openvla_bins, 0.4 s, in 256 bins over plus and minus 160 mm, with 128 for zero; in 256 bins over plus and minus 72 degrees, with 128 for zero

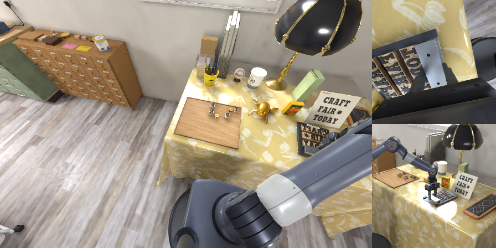R 711 150 744, 1 56 83, -37 77 -52, 43. Base. Camera 751, 0 -56 -83

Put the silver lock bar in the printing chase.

128 129 129 128 128 128 74 128 128 128
